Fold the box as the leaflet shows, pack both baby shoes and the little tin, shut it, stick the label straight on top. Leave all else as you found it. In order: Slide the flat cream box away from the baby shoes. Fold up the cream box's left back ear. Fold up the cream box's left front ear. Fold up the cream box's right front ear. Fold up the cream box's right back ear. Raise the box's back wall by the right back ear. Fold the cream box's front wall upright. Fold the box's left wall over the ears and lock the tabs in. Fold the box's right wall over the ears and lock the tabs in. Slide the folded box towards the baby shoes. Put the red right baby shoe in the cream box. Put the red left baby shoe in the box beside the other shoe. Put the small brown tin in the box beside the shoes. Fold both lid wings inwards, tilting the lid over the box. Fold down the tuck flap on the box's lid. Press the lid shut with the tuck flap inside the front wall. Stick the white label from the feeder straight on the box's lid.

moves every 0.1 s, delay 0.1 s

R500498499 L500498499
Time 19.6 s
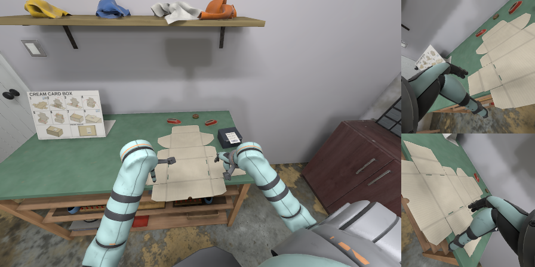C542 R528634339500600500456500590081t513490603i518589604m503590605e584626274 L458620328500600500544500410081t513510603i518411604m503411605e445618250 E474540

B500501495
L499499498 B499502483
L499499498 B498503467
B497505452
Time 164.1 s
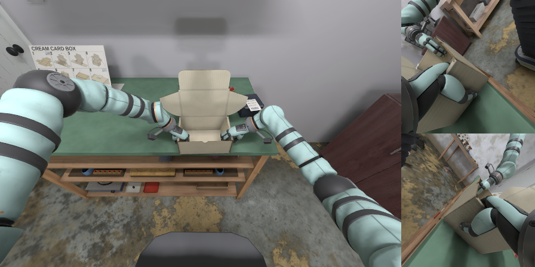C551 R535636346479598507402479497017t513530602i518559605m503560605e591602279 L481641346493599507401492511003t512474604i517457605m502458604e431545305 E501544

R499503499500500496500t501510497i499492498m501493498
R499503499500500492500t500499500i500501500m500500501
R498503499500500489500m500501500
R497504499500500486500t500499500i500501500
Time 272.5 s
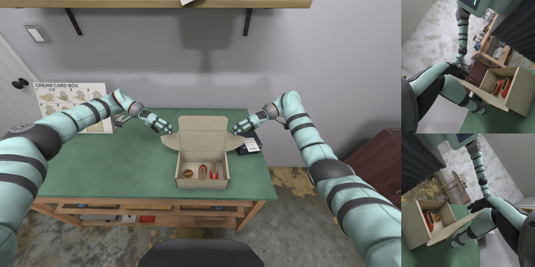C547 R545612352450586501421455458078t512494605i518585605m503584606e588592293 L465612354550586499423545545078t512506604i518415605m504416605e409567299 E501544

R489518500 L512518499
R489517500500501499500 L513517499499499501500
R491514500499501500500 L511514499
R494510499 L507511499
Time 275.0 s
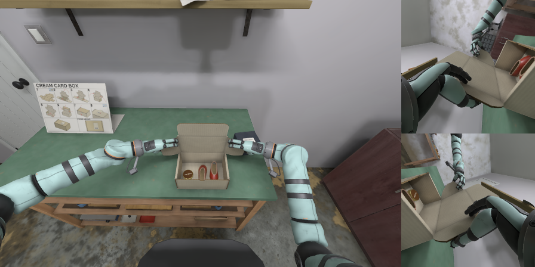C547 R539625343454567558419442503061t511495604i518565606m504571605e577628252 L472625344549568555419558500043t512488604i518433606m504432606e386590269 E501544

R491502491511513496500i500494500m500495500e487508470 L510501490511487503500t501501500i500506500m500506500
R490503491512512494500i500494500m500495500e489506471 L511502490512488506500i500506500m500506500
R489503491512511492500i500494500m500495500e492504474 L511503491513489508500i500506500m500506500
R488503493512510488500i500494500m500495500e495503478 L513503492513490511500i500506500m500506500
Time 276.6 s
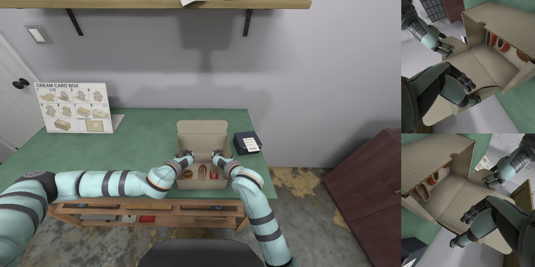C547 R526629338528545585405500531038t513494604i518542605m504547605e563633233 L485629338476545586404500473012t513483604i517460604m504457604e402593284 E501544

Rt500507501i500498499m500499499 Lt503476492i499510494
Rt501520502i499491496m500496497 Lt502479492i499514494m501507498
Rt501532500i498485492m500494495 L500499499t502479492i499516493m501506499
R500499499t502532498i498485492m500493496 Lt502478491i498517491m500507498
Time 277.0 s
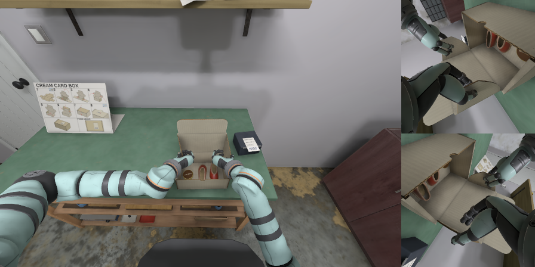C547 R526629338528545585405500531023t513504605i517537603m504543604e563633233 L485629338476545586404500473000t513473603i517463603m505462602e402593284 E501544

Rt502525495i499490494m501493497 Lt503475490i498517490m499507498
Rt502523491i498491496m501489499 Lt503474489m499507497
Rt502522491i498490495m501491499
Ri498489493
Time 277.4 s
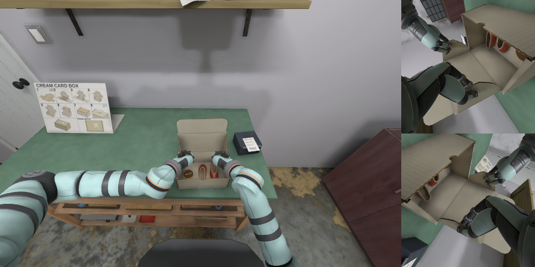C547 R526629338528545585405500531000t513521604i516530600m504533601e563633233 L485629338476545586404500473000t513475603i517465603m504464603e402593284 E501544

R500501498503500500500t503524491e508500496 L501501498503500500500
R501505495508501500500t503525491e513500488 L501504495507500500500
R501509491513501501500e511500478 L501507492512500500500
R501512489516500501500e506500473 L501510490515500501500
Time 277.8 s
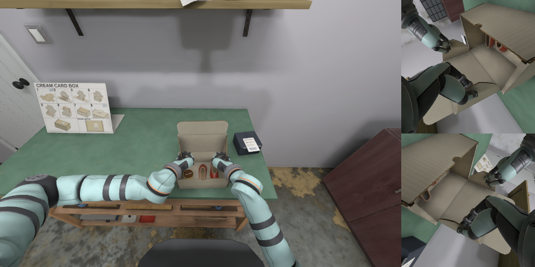C547 R526630337528538588405497532000t513520604i516528599m504532602e566633231 L485630337476539589404502473000t513475603i517465603m504464603e403595283 E501544

R502514490518500500500e500499472 L501512490516500501500
R501515491518500500500 L501512491517500500500
R501516491518500501500 L501513492516500500500
R501517492517500501500m501495496 L501514492515500501500
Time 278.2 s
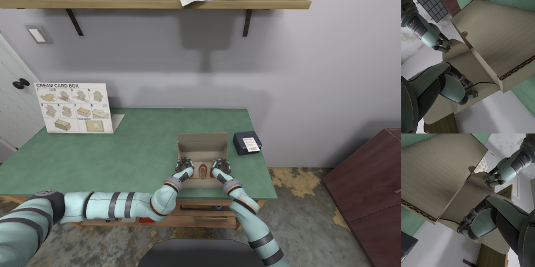C547 R526636333528514595405488530000t512520604i516529600m504532602e566633220 L485635334475516596404508474000t513475603i517465603m504464603e404604276 E501544

R500515494513500500500 L501513493514500501500t504473488m501507496
R500513495509500500500 L501512494511500500500
R501511496505500500500 L501510495507500500500
R501509497 L501509496
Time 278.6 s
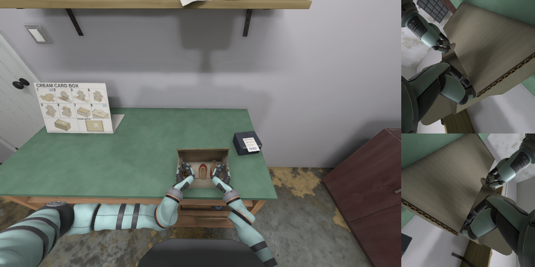C547 R526642331527497596405483526000t513520604i516529600m504532602e560632215 L485641331475498597404512476000t513475603i517465603m503465603e408611271 E501544

R501505498501501501500 L501508497
L501507497500500500500
R501499499500500500500 L501506498
L501504498
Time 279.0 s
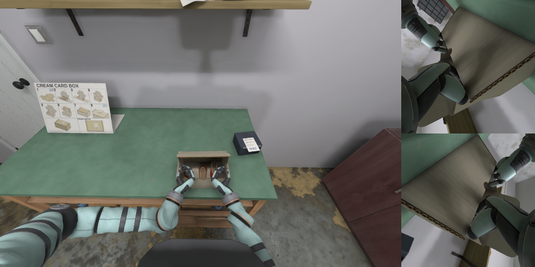C547 R526644330528496596405482527000t513520604i516529600m504532601e559632215 L485643331476495597404512476000t512475603i517465603m503465603e410613270 E501544

hold
Rt503524492i498489492
hold
hold
Lt507473488
R502498501
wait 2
Rt502521494i498490493
Rt501509498i499496497m500498499
Rt500499500i500501500m500501500
Ri500501501
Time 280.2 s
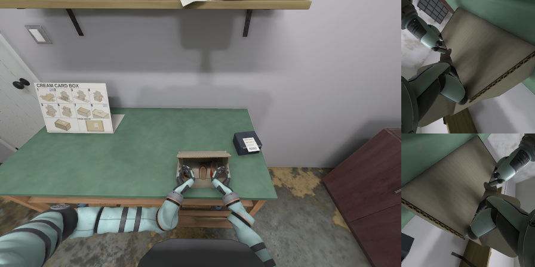C547 R526644330527496596405483526000t514519604i516529600m504532601e560632215 L485644331476495597404512476000t511475603i517465603m503465603e410613270 E501544

Rt500499500i500501501m500503500
Rt500498500i500501501
Rt500496500i500504501m499506501
Rt500492500i501522503m499519504
